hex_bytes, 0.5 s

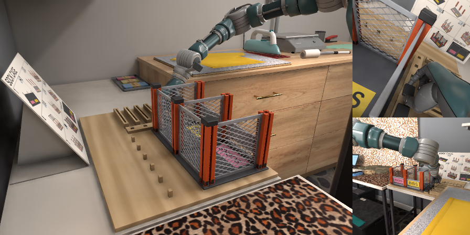R -26 362 874, 9 98 -18, -91 1 -42, 10, tips 15 29 124, 17 65 125, 7 43 68, -10 40 61, -21 40 55. Base. Camera 401, 0 39 92, 100 1 0

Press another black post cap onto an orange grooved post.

8B37F1438800800800FFF8008008008008008008008027D080280B7CC7F68077DE800800800
